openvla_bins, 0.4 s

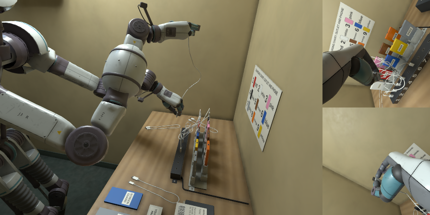R 125 -348 814, 53 -34 77, 84 26 -47, 2, tips 25 42 133, 27 73 136, 9 56 78. L 88 29 1016, 33 61 72, -86 -12 50, 0, tips 21 -47 153, 25 -69 155, 9 -55 79. Base. Camera 718, 2 -90 -44

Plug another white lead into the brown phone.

187 154 74 127 139 133 0 128 128 128 128 128 128 128 128 128 184 149 83 124 90 107 0 128 128 128 128 128 128 128 128 128 128 128 128
